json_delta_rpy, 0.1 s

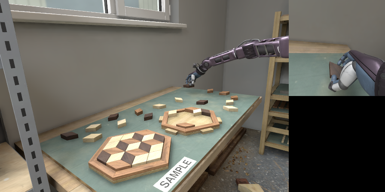R 481 -652 70, 38 17 -91, 42 -91 0, 20, tips 13 16 91, 14 61 92, 5 36 57, -8 34 51, -17 33 46. Base. Camera 536 667 359, 18 -95 -26, -98 -18 -5

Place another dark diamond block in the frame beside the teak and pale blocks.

{"arm": {"position": {"x": 0.7, "y": 26.5, "z": 2.4}, "rotation": {"roll": 0.1, "pitch": -0.1, "yaw": 7.0}, "grip": 0.07, "little": {"little_x": -0.5, "little_y": 1.0, "little_z": -1.2}}}
